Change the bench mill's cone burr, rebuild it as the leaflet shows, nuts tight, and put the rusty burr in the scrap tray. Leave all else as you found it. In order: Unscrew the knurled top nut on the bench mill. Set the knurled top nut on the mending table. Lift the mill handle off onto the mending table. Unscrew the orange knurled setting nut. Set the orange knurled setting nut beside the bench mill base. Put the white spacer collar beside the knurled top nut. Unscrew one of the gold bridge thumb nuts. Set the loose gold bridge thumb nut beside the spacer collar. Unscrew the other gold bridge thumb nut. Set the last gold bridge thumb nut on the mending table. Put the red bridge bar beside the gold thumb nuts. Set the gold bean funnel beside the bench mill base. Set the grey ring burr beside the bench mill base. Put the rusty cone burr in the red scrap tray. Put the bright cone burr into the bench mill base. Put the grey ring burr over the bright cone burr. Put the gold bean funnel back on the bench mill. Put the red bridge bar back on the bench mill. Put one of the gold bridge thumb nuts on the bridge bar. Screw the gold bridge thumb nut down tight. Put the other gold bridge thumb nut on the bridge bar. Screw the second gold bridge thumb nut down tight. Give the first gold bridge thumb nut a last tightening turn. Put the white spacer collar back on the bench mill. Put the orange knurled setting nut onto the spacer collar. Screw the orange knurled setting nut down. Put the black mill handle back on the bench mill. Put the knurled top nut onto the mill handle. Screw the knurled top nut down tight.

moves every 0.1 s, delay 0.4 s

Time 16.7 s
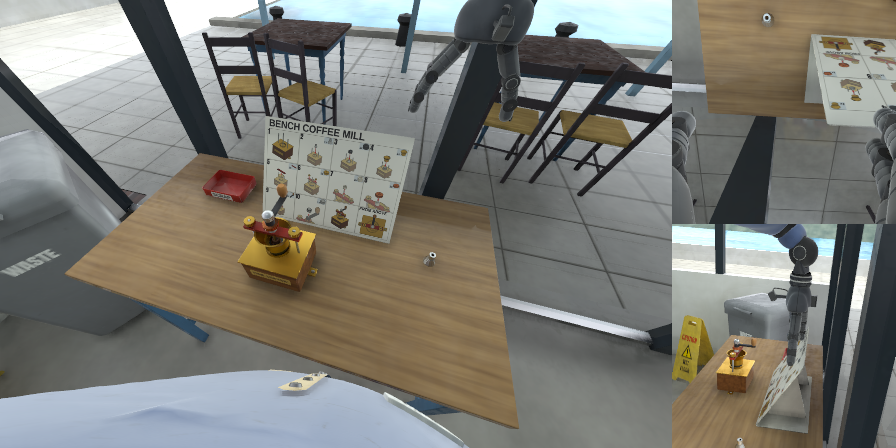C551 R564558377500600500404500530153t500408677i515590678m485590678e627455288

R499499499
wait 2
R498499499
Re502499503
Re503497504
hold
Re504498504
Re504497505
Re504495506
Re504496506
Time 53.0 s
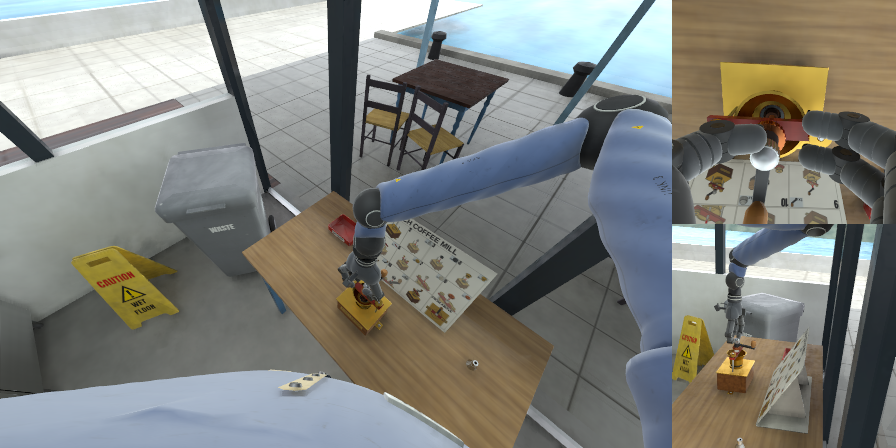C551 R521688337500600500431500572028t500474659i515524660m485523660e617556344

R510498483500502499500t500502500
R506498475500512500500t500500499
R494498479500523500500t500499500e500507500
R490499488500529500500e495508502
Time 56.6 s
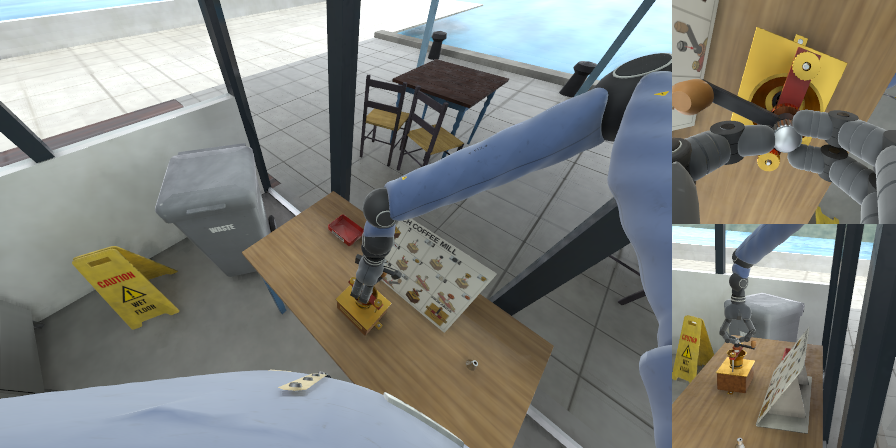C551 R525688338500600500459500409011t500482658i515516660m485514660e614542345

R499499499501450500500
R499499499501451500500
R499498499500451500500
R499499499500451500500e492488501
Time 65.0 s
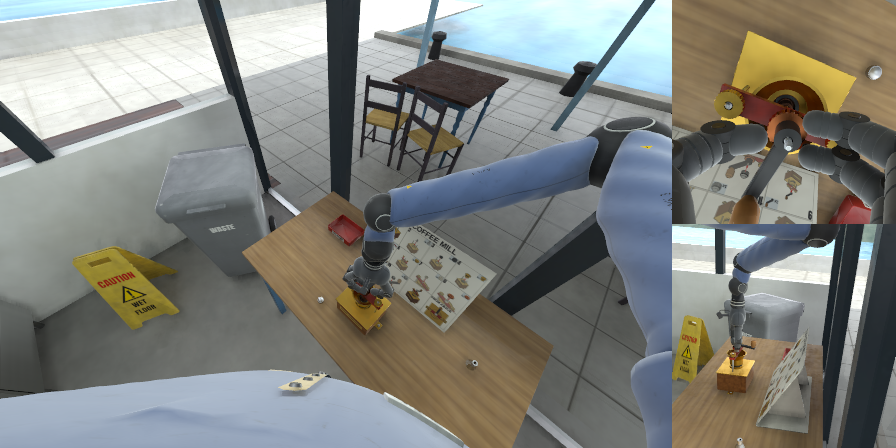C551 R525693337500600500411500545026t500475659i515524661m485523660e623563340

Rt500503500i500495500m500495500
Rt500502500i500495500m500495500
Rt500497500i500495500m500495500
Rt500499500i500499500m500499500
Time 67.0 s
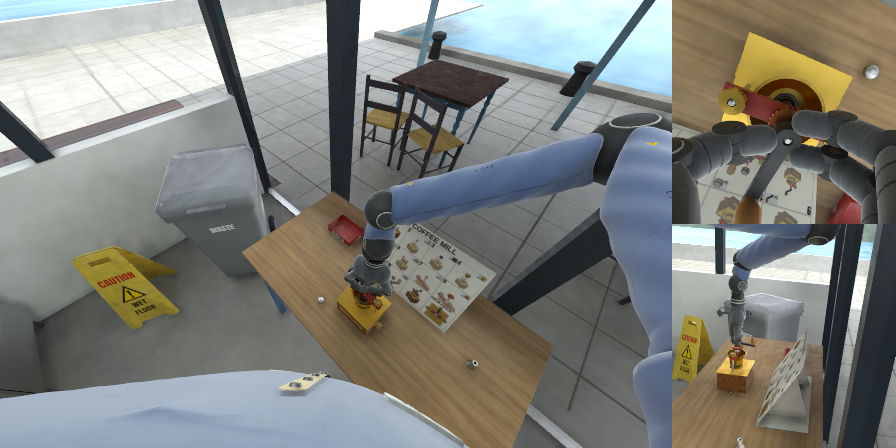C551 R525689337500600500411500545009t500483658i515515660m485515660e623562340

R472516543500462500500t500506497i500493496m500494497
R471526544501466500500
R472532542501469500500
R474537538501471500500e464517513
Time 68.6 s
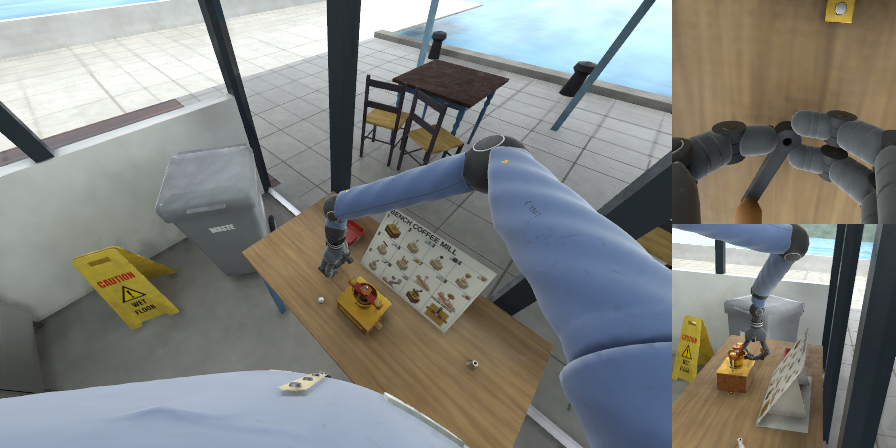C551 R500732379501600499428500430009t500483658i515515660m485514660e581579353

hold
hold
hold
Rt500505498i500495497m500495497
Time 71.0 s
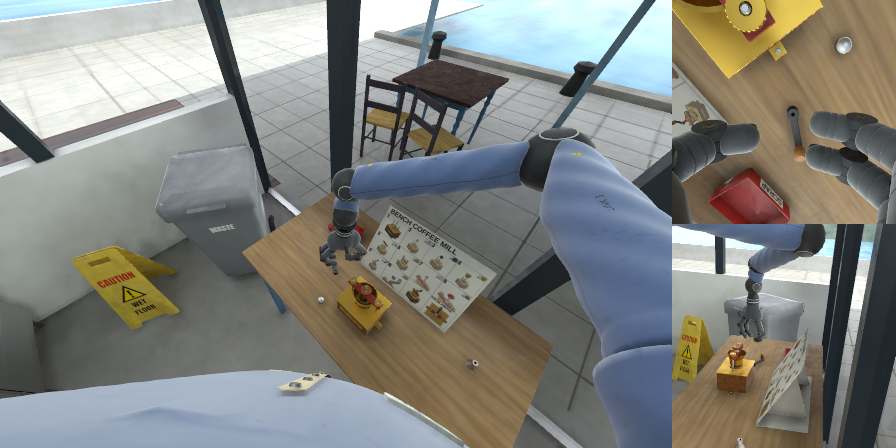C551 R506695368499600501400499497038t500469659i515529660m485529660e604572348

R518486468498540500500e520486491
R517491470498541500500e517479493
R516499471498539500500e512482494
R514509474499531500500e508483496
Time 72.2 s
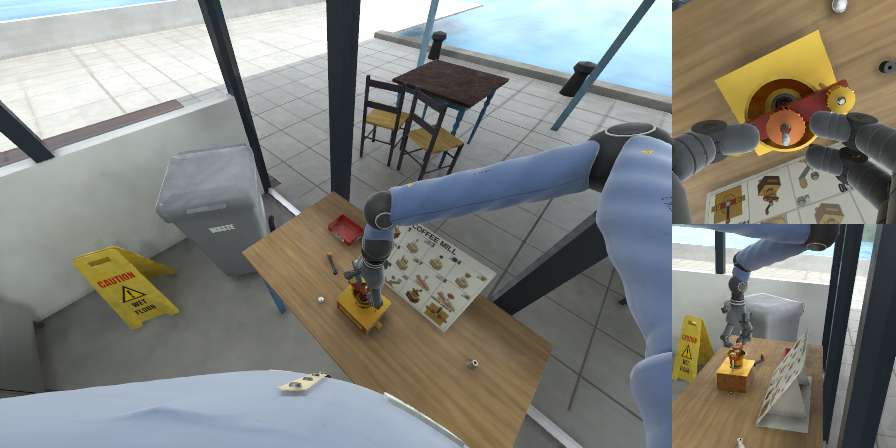C551 R525692338500600500472500596038t500469659i515529660m485529660e624565340

R498499500
hold
hold
R498499500
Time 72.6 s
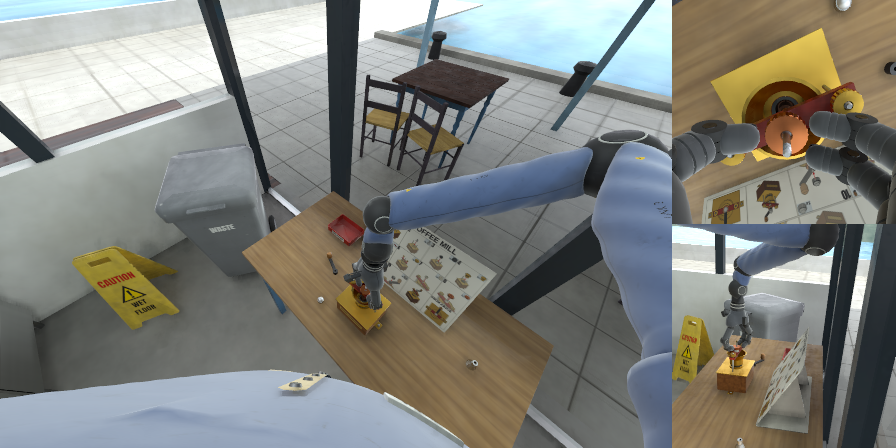C551 R525695337500600500471500596038t500469659i515529660m485529660e624568339

hold
hold
hold
R499499500500499499500t500507500i500495500m500495500
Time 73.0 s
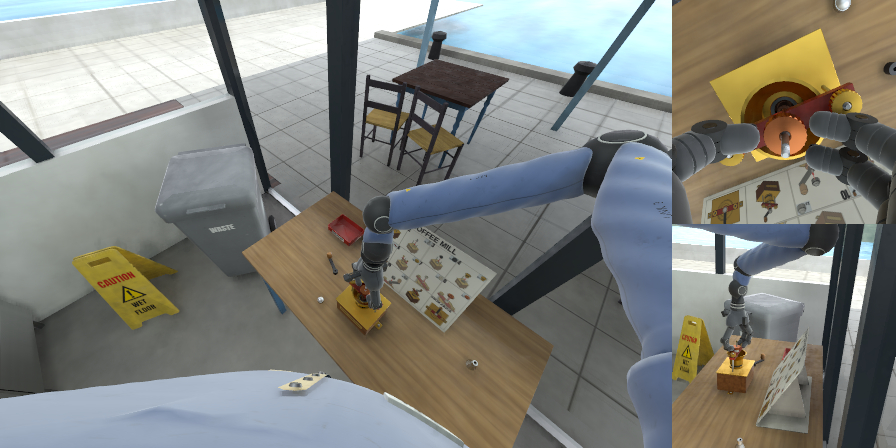C551 R525695338500600500471500596038t500469659i515529660m485529660e624568339

hold
R498499500500499500500i500495500m500495500
R499499499500498500500t500498500i500495500m500495500
Ri500495500m500495500
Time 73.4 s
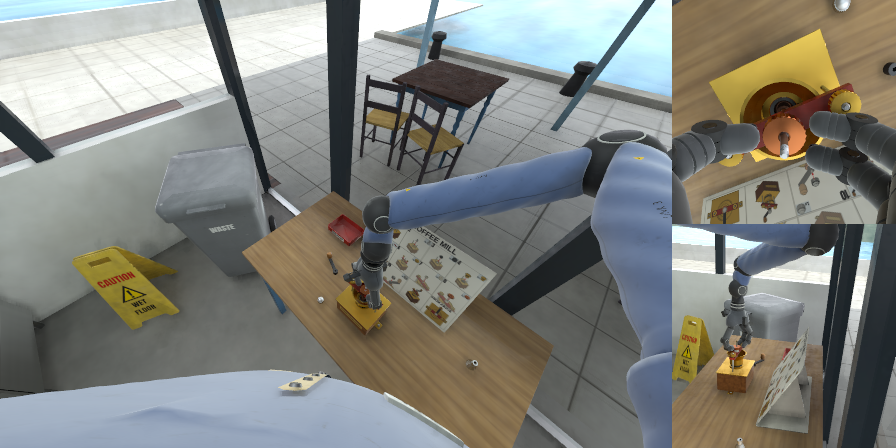C551 R525695338500600500471500596038t500469659i515529660m485529660e623568339

R498499500500499500500i500495500m500495500
R498499500500499500500i500501500m500495500
R499499499500495500500m500495500
R499499498501479500500t500504499i500498500m500499500e502494500
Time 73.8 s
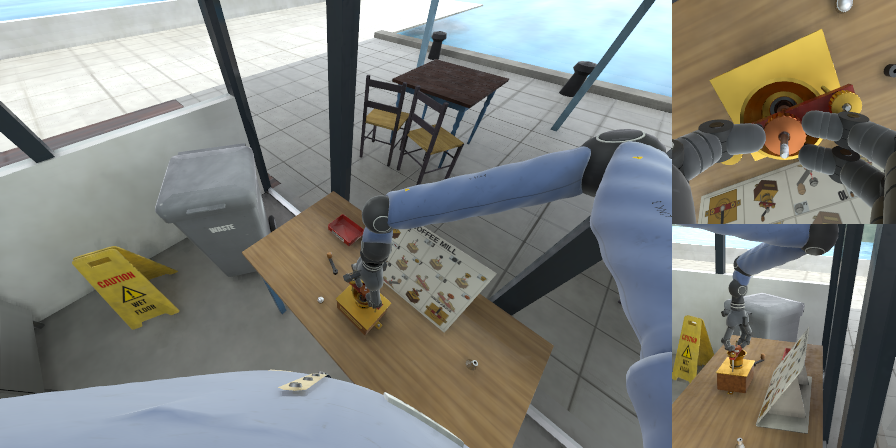C551 R525695338500600500469500595027t500473659i515522660m485522660e623568340

R499499498501462500500t500507497i500495498m500498498
R498499499500453500500t500509497i500493498m500495497e497488503
R498499499500450500500t500509496i500491496m500493496
R498499499501450500500t500509496m500492496
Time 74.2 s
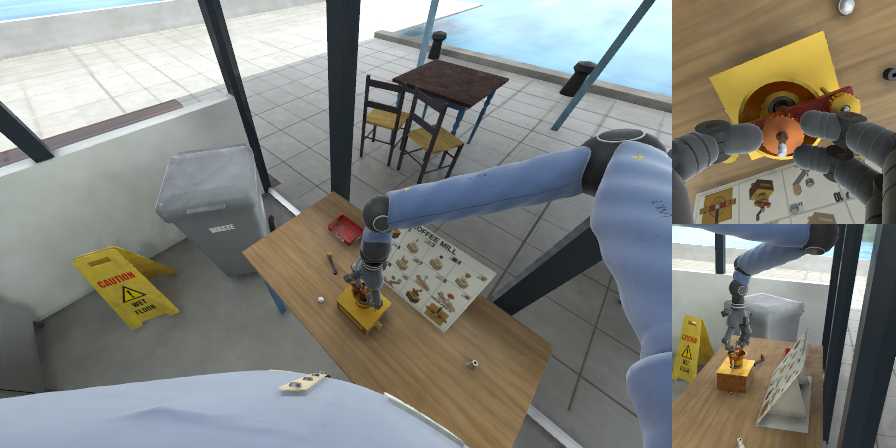C551 R525695338500600500463500593027t500471659i515522660m485519660e623568340

R499499499501451500500e496489502
R499499499500451500500
R499499499500451499500e494485505
R499499499501451500500
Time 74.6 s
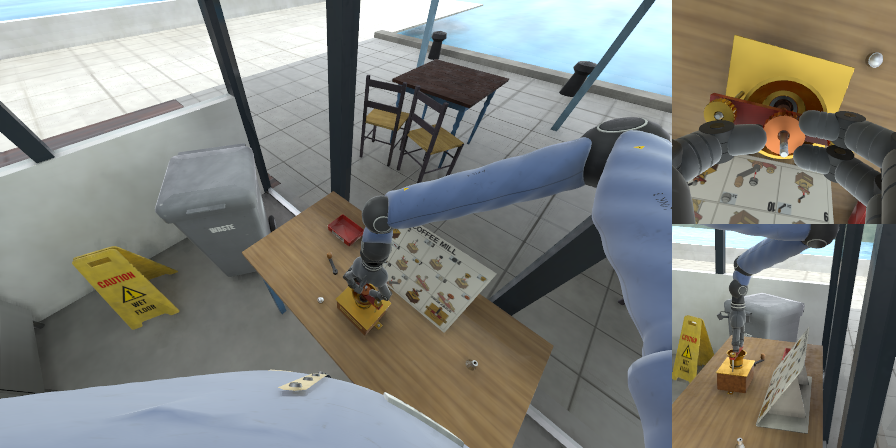C551 R525695338500600500413500549023t500474658i515521660m485519660e621564341

R499499499501451500500e495486503
R500499499501450500500
R500499500501454499500
R500499500501471499500
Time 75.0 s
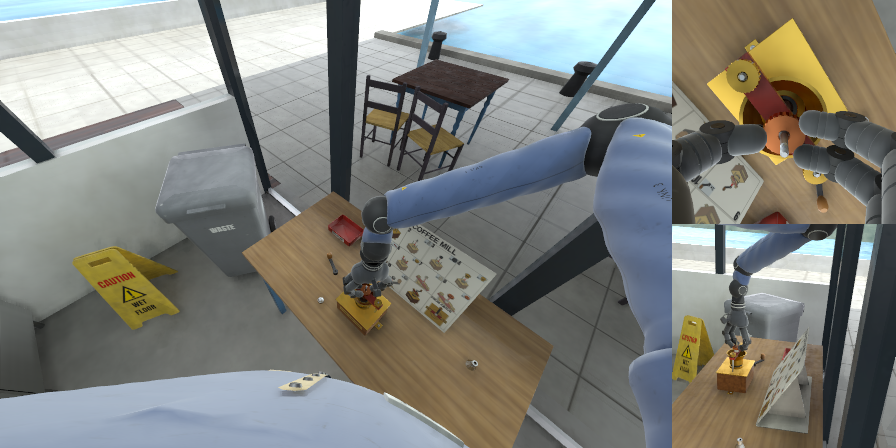C551 R524695338500600500402500480023t500475658i515521660m485519660e619558343

hold
R500499500500499500500
hold
R499499499500500500500
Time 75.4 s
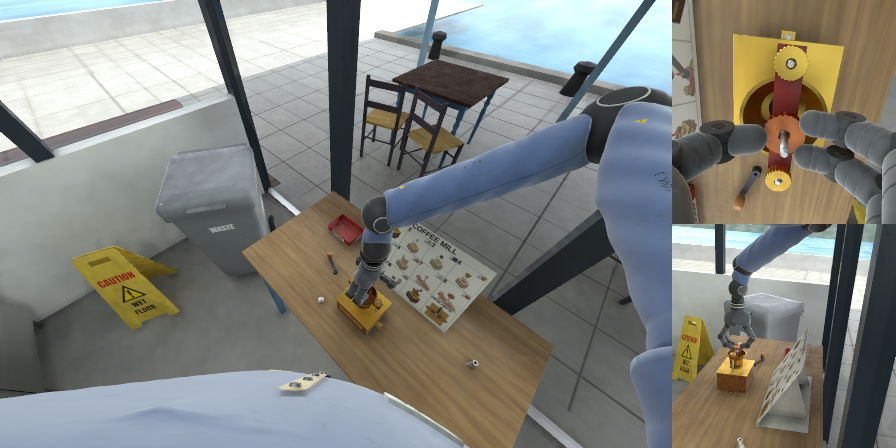C551 R524695338500600500435500424023t500475658i515521660m485519660e616553344

hold
hold
hold
hold
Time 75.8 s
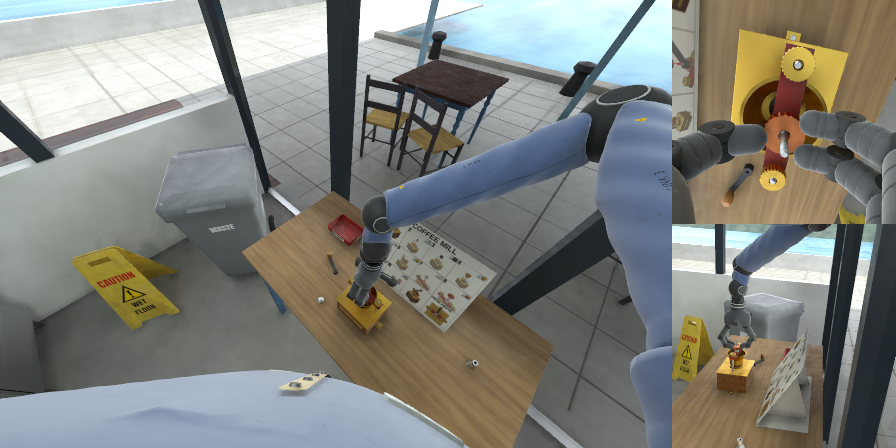C551 R524695338500600500439500421023t500475658i515521660m485519660e616553345

hold
hold
hold
R499499500500501500500t500507497
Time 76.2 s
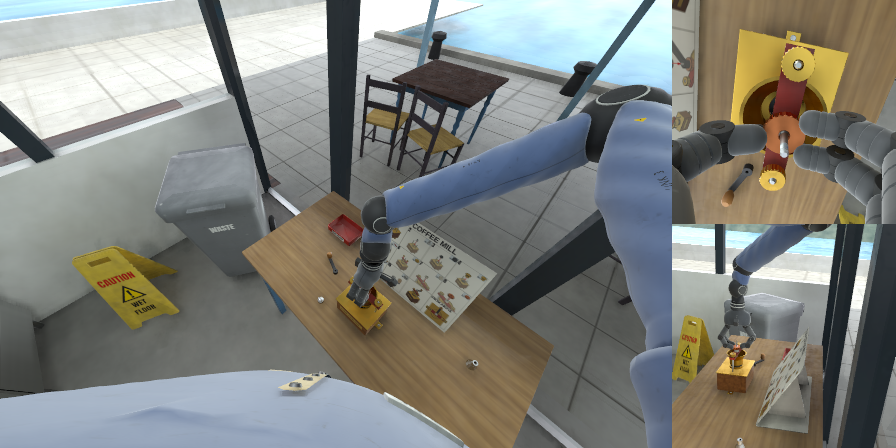C551 R524695338500600500439500421023t500475658i515521660m485519660e616553345

R500499500500502500500t500503499i500496498m500497498
Rt500499500i500501500m500501500
R500499500501503500500t500498500i500502500m500502500
R500500500500507500500t500497500i500503500m500503500
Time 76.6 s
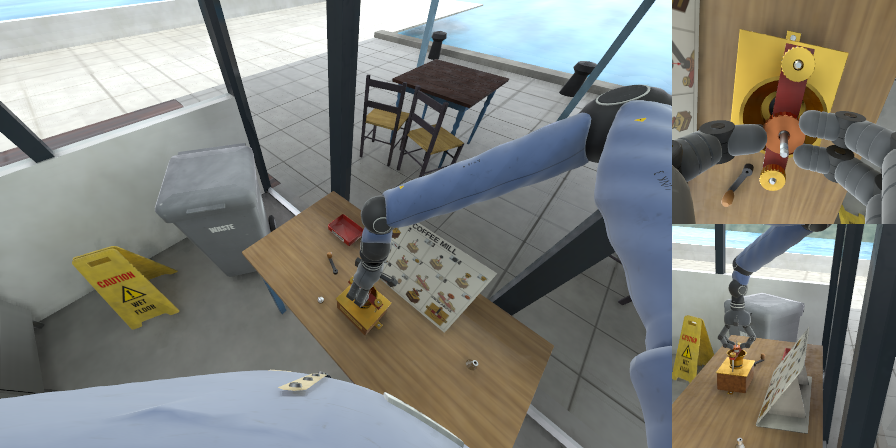C551 R524695338500600500439500421023t500475658i515521660m485519660e616553345

R501500498500511500500t500496500i500504500m500504500
R506499491500509499500t500495500i500507500m500509500
R510499483t500497500m500509499
R499499473i500503500m500507499
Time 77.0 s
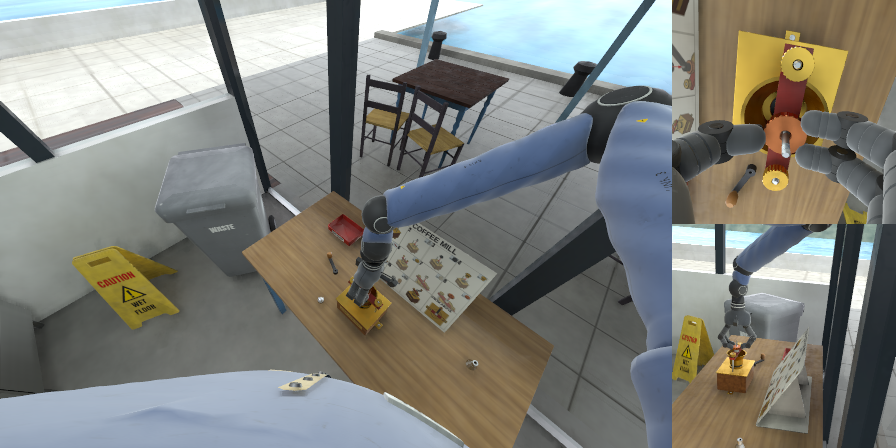C551 R525695338500600500435500424026t500473658i515523660m485521661e616553344

R486499471m500502500e489506506
R488499492m500499500e492501505
R497499519e503495500
R494499530t500500501e501495501
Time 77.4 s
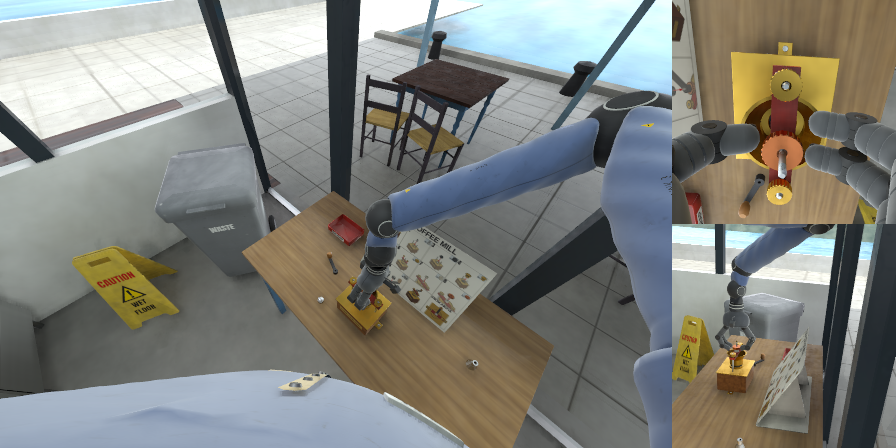C551 R528695334500600500428500430039t500469658i515529660m485530660e619554343

R479498530m500499500
R467499513
R467499500500499500500t500503500
R490499503t500504499
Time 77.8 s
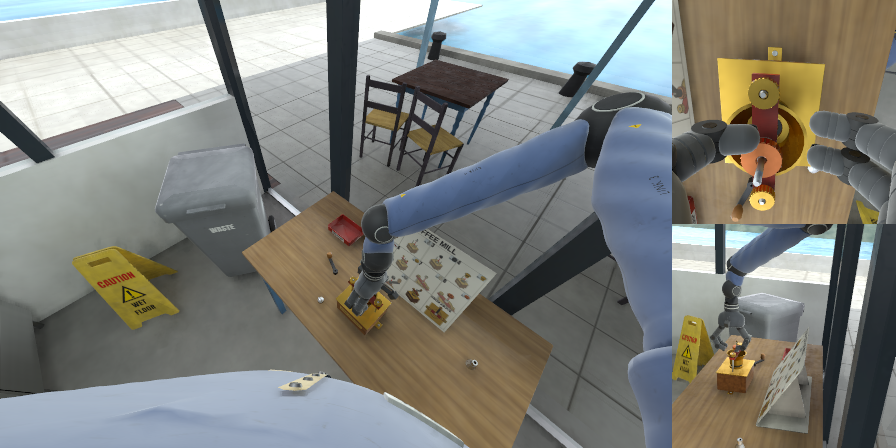C551 R525695333501600500428501431040t500468658i515529660m485530660e616555345

R519498511t500504499
R537498498t500501499e539493484
R536499476t500499500e536496484
R512499463e515503494
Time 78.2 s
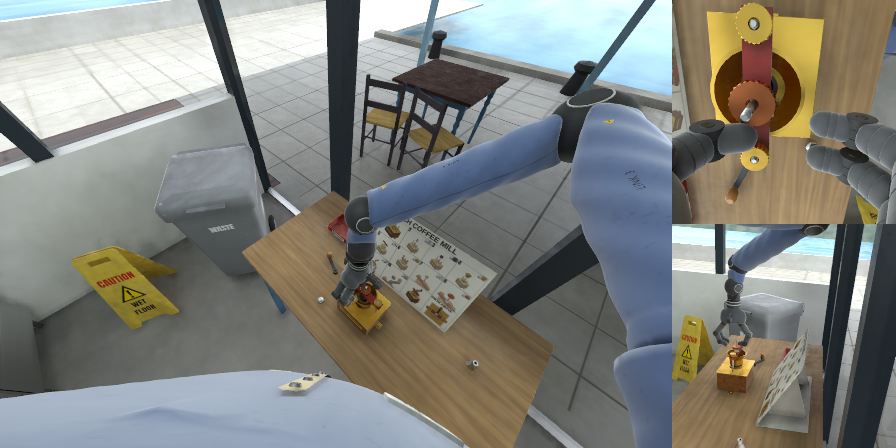C551 R515695337500600499428500430039t500468659i515529660m485530660e607555348

R488499467e493508505
R485499492e491503506
R495499519e501496500
R494499530
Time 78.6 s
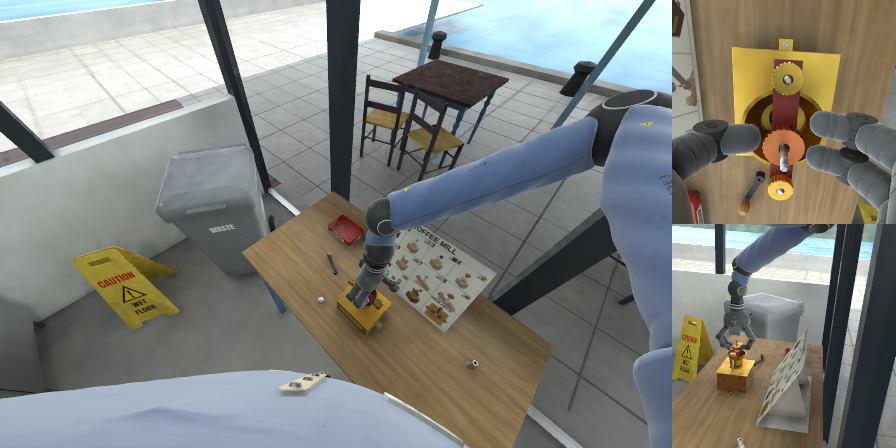C551 R527695334500600500428500430038t500469658i515529660m485530660e618554343

R480498531
R467500514
R466499501t500503499
R489499503t500504499
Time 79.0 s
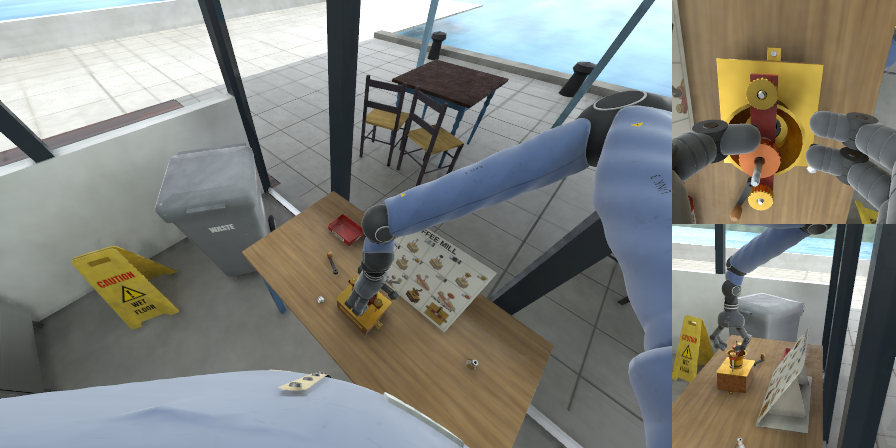C551 R526695333501600500428501431039t500468659i515529660m485530660e616555345

R519499510t500504499e523495491
R538498498t500501500e538493483
R536498476e536496484
R512499463t500499500e514503494
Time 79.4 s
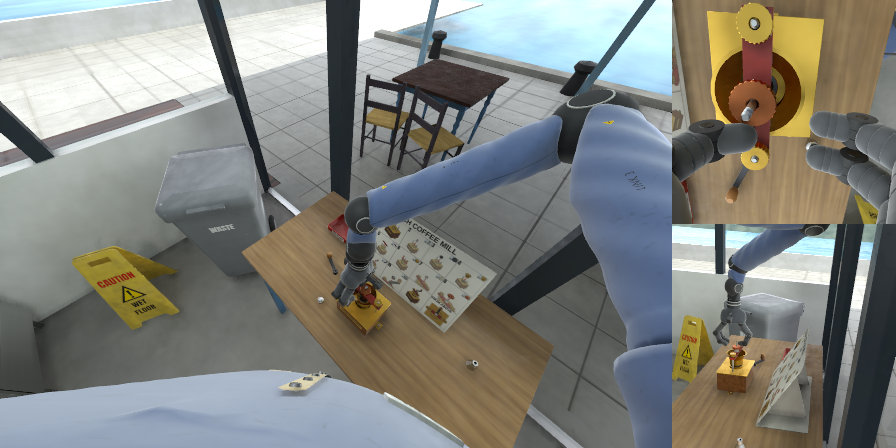C551 R514695337500600499429500430039t500468659i515529660m485530660e608555348

R488499467
R485500492
R495499519
R494499530
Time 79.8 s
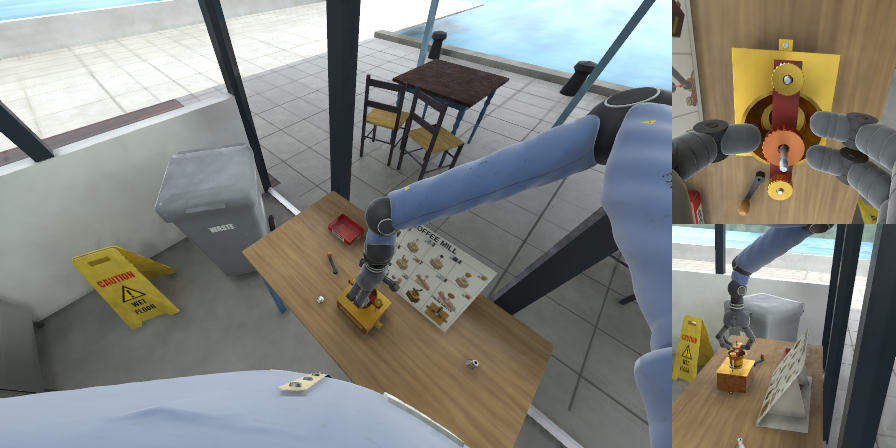C551 R527694334500600500428500430037t500470659i515529660m485530660e618553343

R480498532t500499501
R467500515e472501513
R466499501t500503500
R489498503t500504500
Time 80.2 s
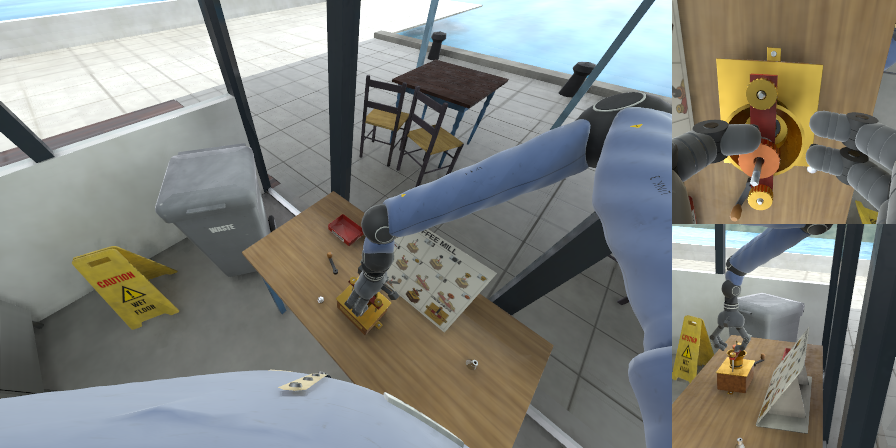C551 R526695332501600500428501431039t500468658i515529660m485530660e617555345

R518498512
R530499506t500501500
R524499492t500499500
R511499490
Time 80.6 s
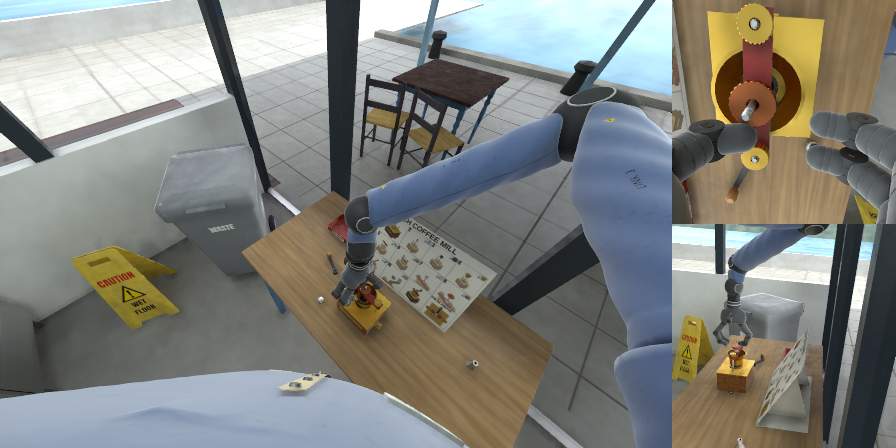C551 R514694337500600499429500430039t500468659i515529660m485530660e607555348

hold
R496499499
hold
hold
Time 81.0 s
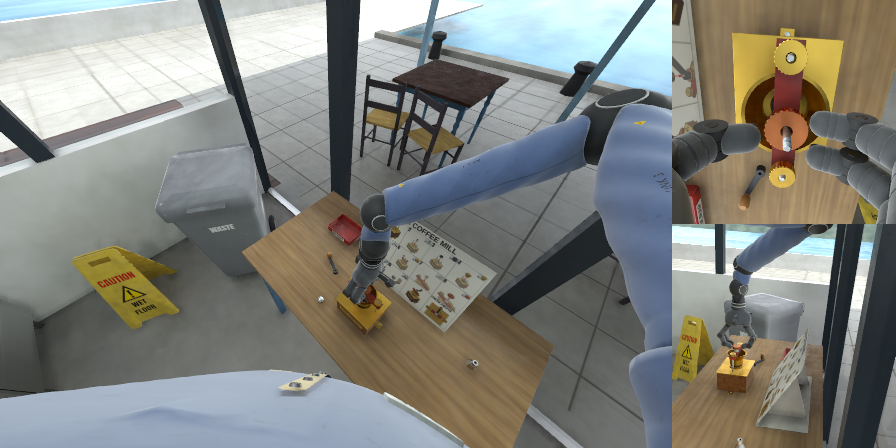C551 R524694338500600500428500430038t500469659i515529660m485530660e615554345

hold
R501499499
R501499499e504498499
R500499499e504499499
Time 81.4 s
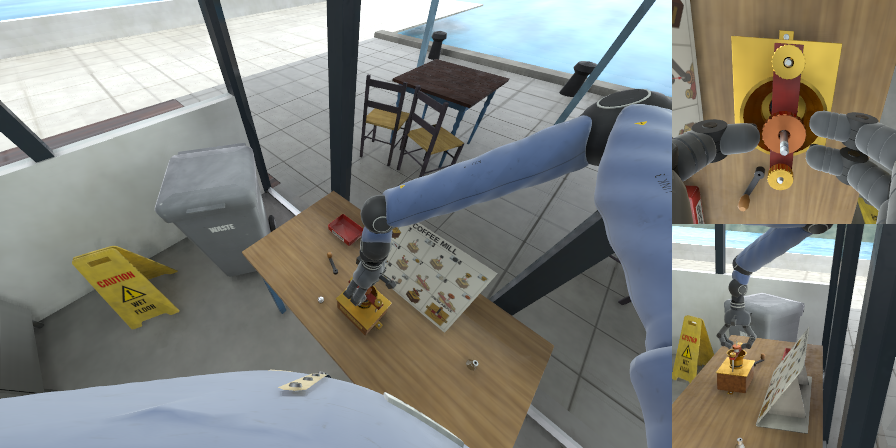C551 R525694338500600500429500430038t500469659i515529660m485530660e617554344

R499499499e503500499
Re503500500
hold
R501499497
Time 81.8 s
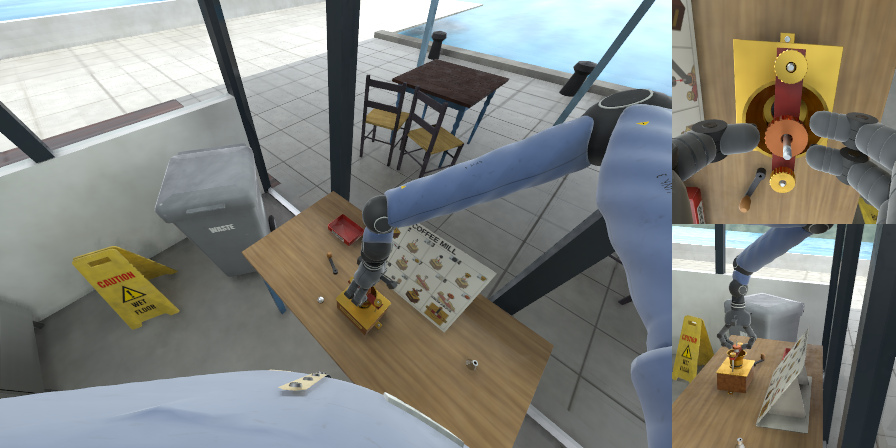C551 R525695338500600500428500430038t500469659i515529660m485530660e617554344

R508499489
R509499481
R497499471
R485499474
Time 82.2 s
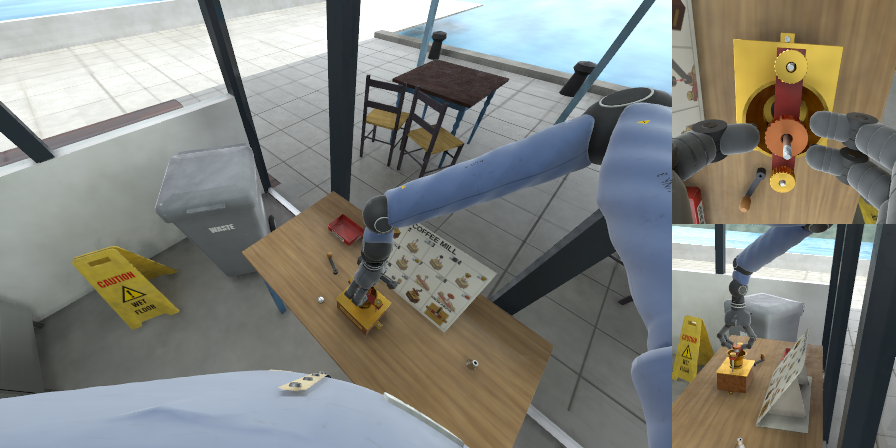C551 R525694338500600500428500430038t500469659i515529660m485530660e617553344

R490499498e495500504
R497499522e502494500
R492499530e497495502
R478499525e485499508
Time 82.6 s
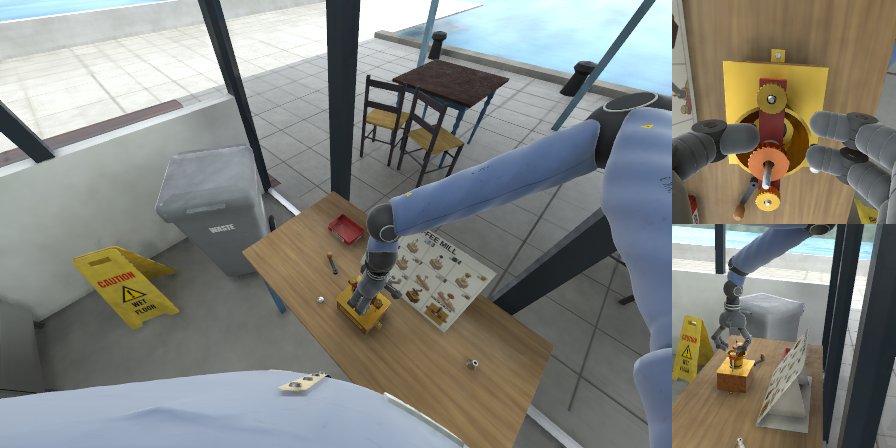C551 R526694329500600500429500430039t500469659i515529660m485530660e618555343

R468499509t500502499
R471499500t500503499
R495499505t500505498
R523499509
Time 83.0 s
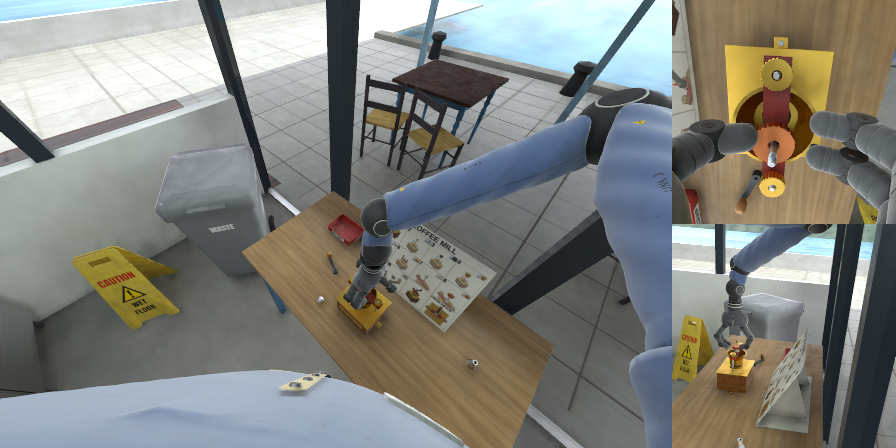C551 R523694337500600500428500430040t500467659i515529660m485530660e615554345

R538498493
R532498472t500499500e533498485
R506499462t500499501e507503497
R486499471e488506506
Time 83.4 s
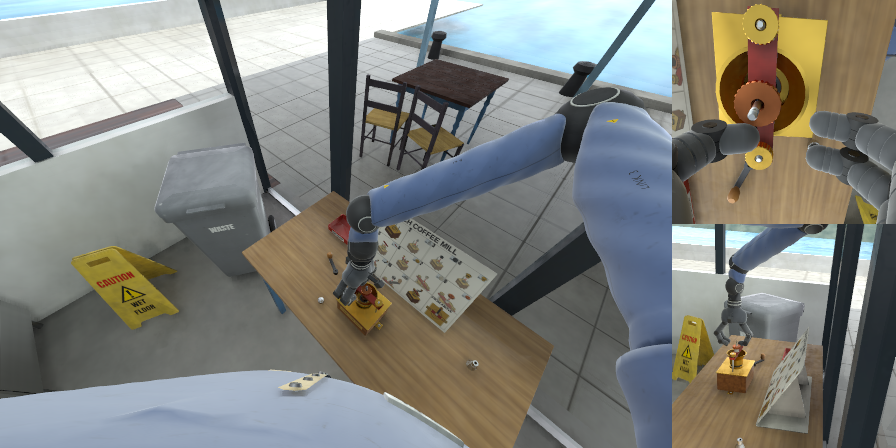C551 R519694339501600500429500430038t500470658i515529660m485530660e609555347

R487499499e493502504
R496499522e504497499
R493499529e500497501
R477499527e484500508
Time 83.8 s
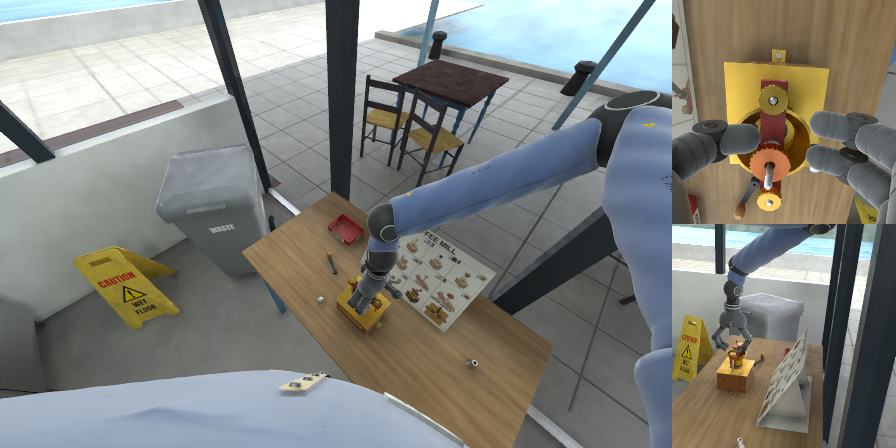C551 R525694329499600500429500430038t500469658i515529660m485530660e618554343

R466500510e472504513
R470500500e478505510
R495499505t500504499e502501499
R523499509t500504499e528496489
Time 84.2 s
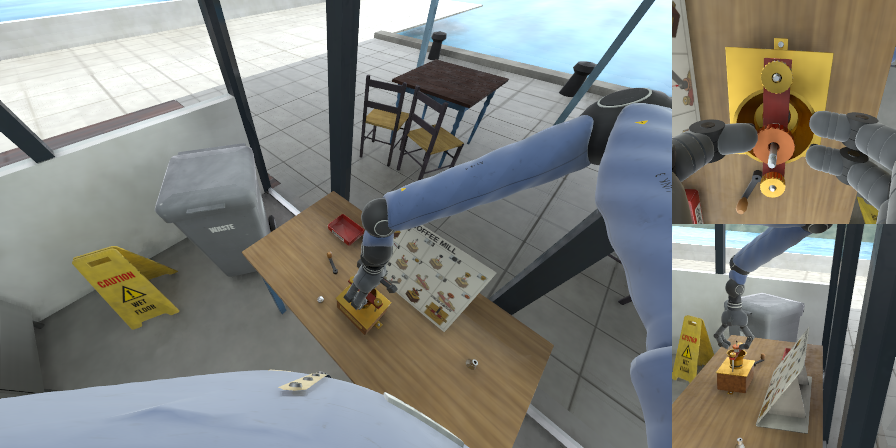C551 R523694337500600500428500431040t500467659i515529660m485530660e616554345

R539499493e540495483
R532499472t500500499
R507498463t500499500
R487499472
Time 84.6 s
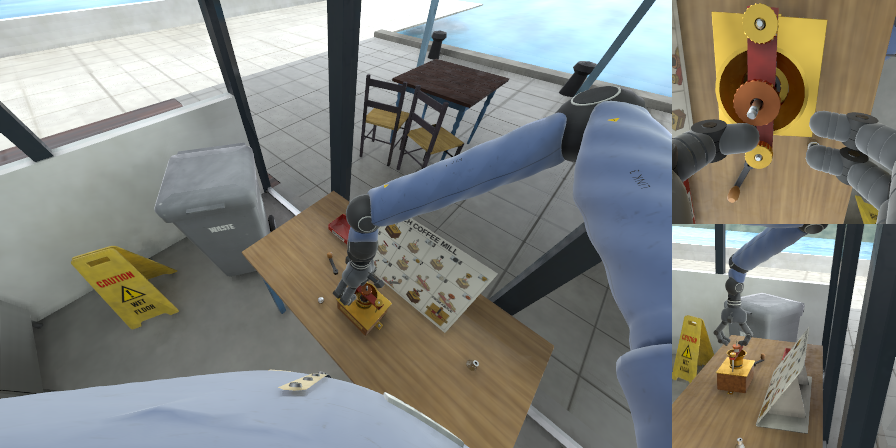C551 R519694339501600500429500430038t500469659i515529660m485530660e609554347

R487500498
R496499522
R493499529e498495501
R477498528e483496509
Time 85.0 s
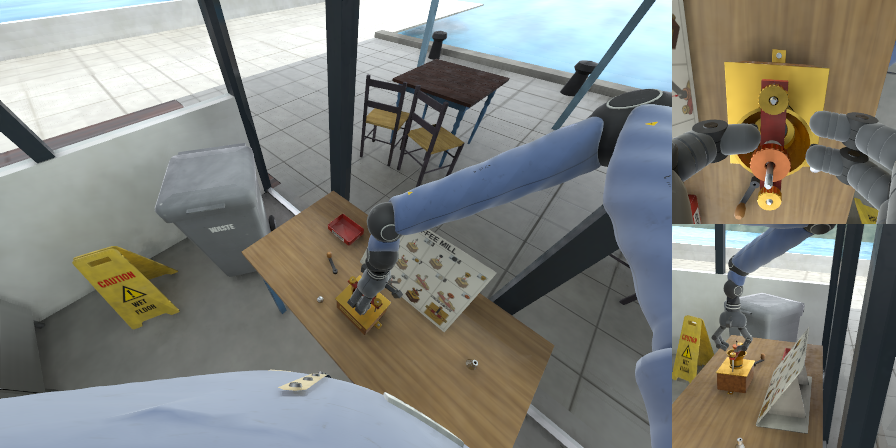C551 R526693329499600500428500430038t500469658i515529660m485530660e618553343

R466500510e472502514
R470499500t500503499
R495498505
R523499508t500504499
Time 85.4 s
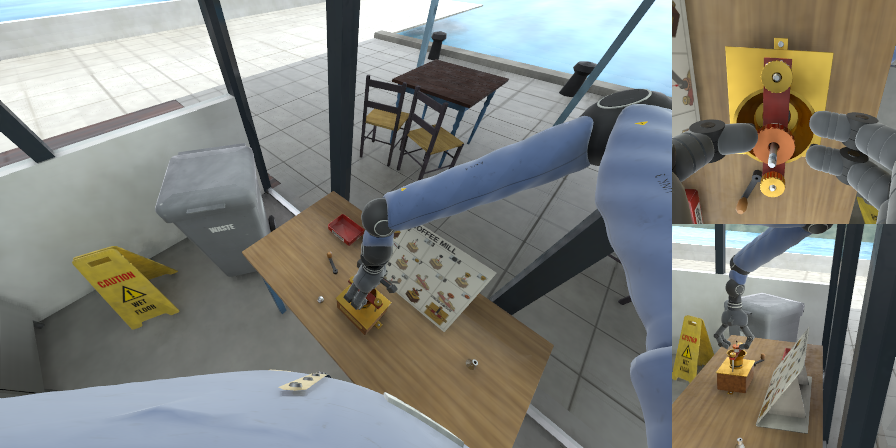C551 R523694337500600500428500431040t500467659i515529660m485530660e616554345

R537499488t500501500
R530499472e530499486
R509499485t500499500
R489499507
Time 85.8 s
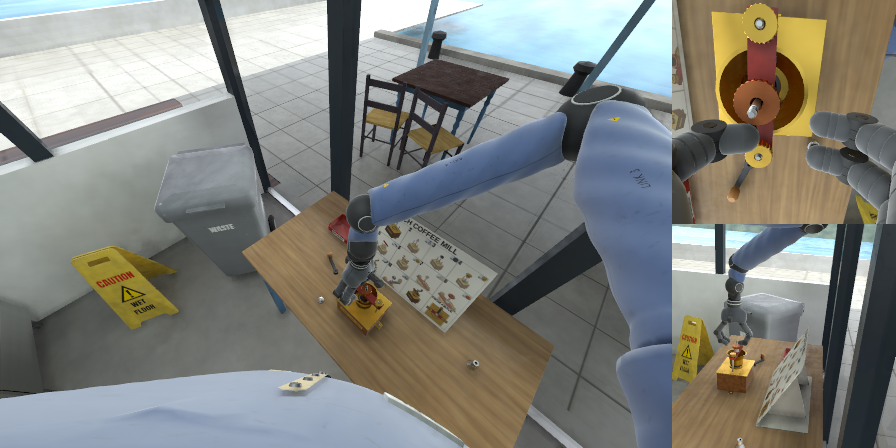C551 R519694339501600500429500430038t500469658i515529660m485530660e609554347

R476499516
R472499513
R470499502
R478499496t500503500
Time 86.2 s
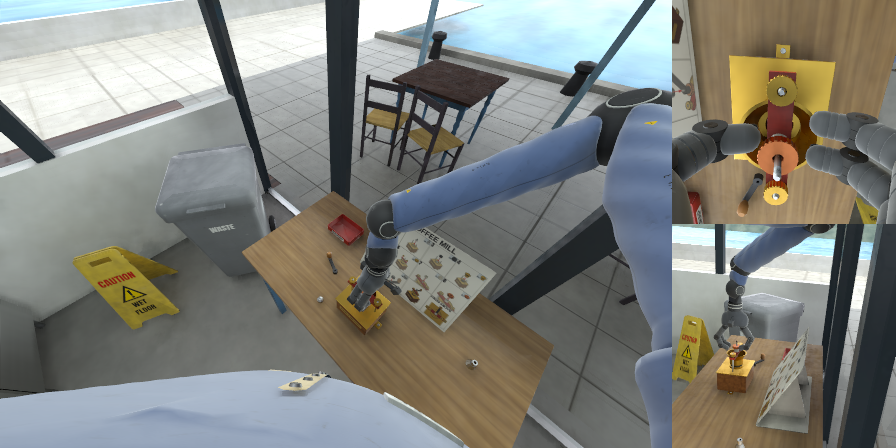C551 R526694335500600500428500430038t500469658i515529660m485530660e618553344

R504499504e507497498
R525499511t500504499e527493489
R528500502e530496488
R517500491t500500499e520501492
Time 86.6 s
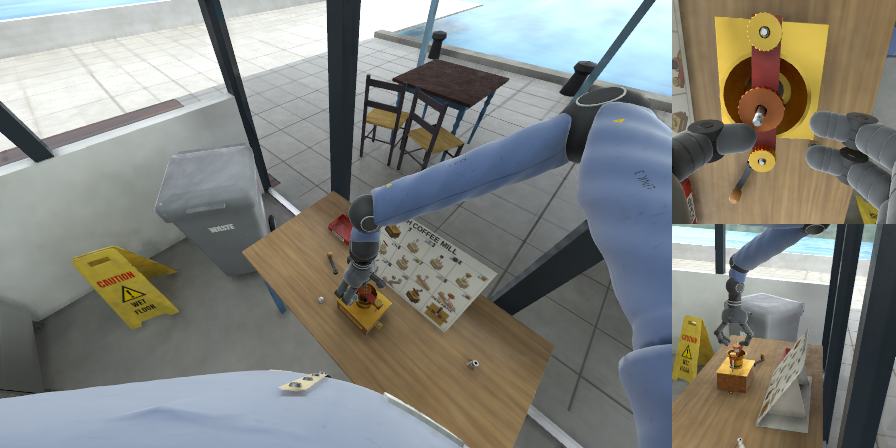C551 R516694338500600500428500430041t500466659i515529660m485530660e610554347

R506500491t500499500e510502496
Re504500499
hold
hold
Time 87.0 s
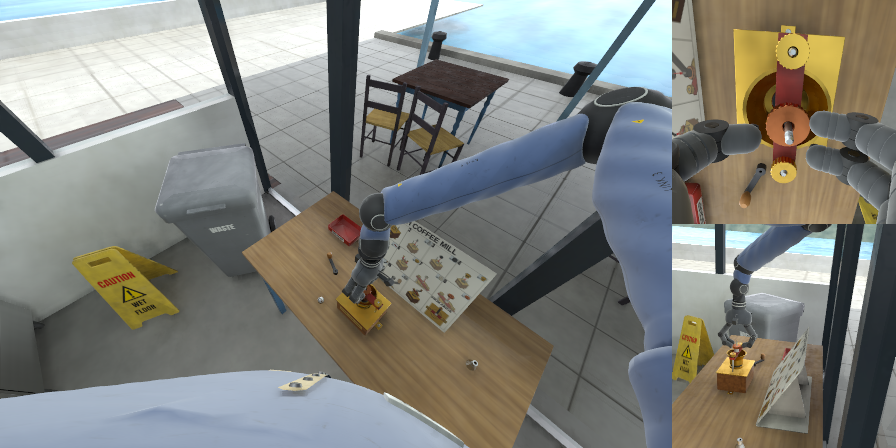C551 R524694339500600500428500430037t500470658i515529660m485530660e615553345

hold
R508498491
R512498482
R500498472
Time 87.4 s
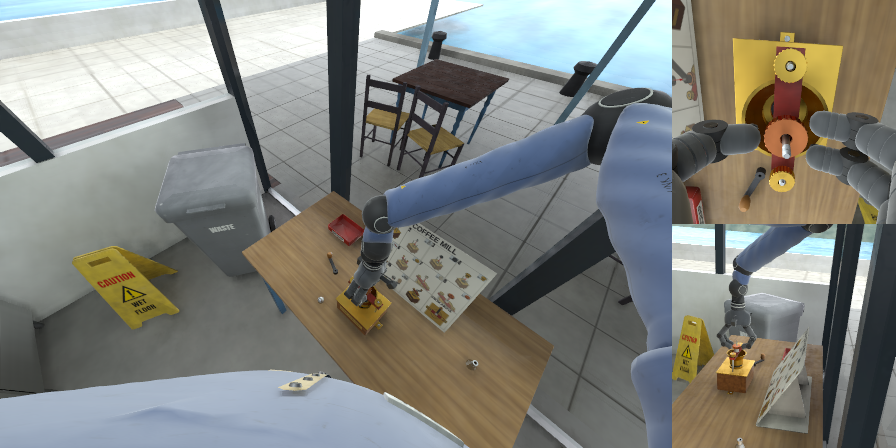C551 R525694338500600500429500430038t500469658i515529660m485530660e617553344

R485499471e488506507
R487499492e490500506
R497499519
R494499529
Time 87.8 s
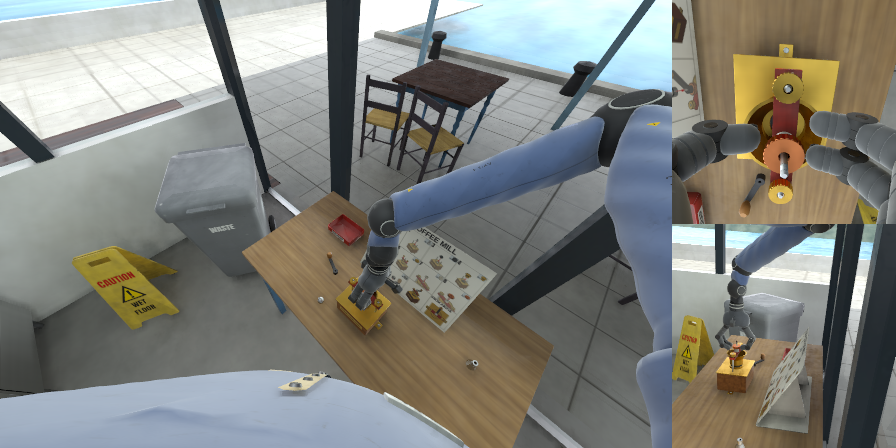C551 R528694333500600500428500430038t500469658i515529660m485530660e620553342

R481498528
R469499512
R467499500
R489499503
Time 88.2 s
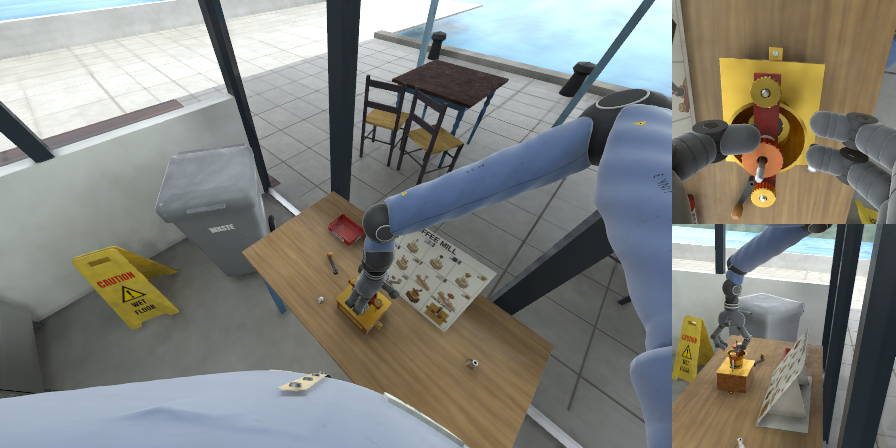C551 R526694333501600500428500430039t500469658i515529660m485530660e617554344

R518499510t500505499e523496491
R535499493e537494485
R534499472t500501500e533497485
R513499480t500499500
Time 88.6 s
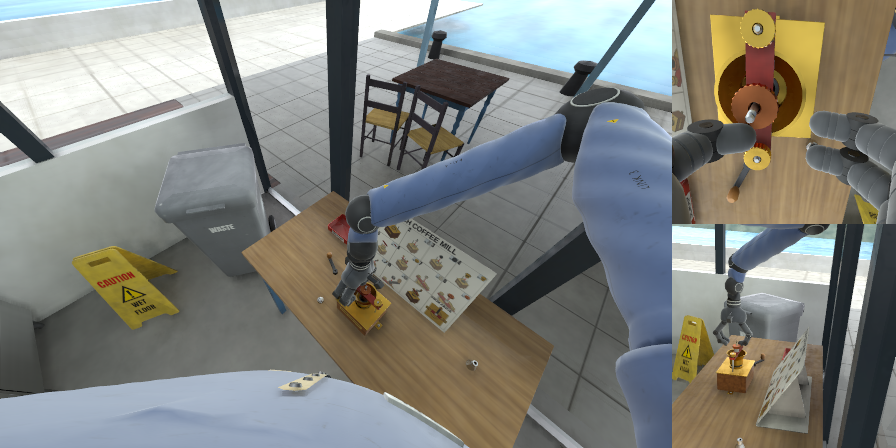C551 R515694337500600499429500430040t500467659i515529660m485530660e608555347

R492499503
R477499516
R473499514
R471499504
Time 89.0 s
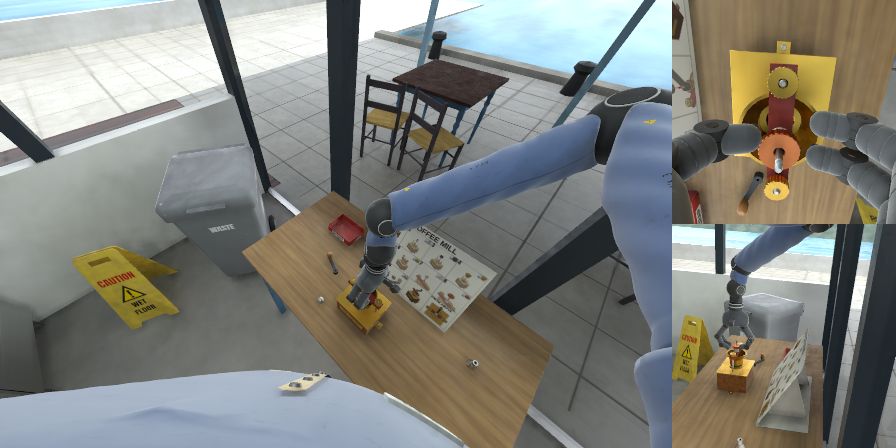C551 R527693333500600500428500430037t500470658i515529660m485530660e618552343

R474499496t500502500
R498499501t500503500
R522499511500503500500t500504500e525495490
R529500506500520500500e533499486
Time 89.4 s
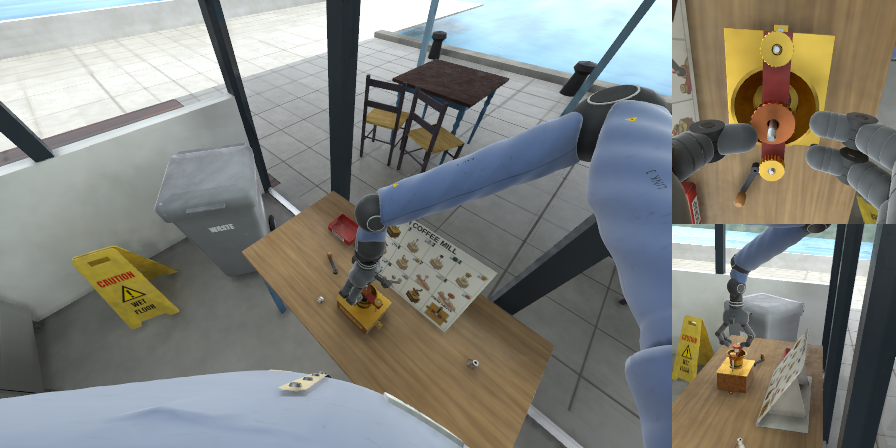C551 R520693338500600500428500430041t500467659i515529660m485530660e613553346

R520500494500539500500t500500499e527510487
R508500489500549500500t500499500e520516490
R501500494500550500500t500499500e511512494
R498500498500550499500
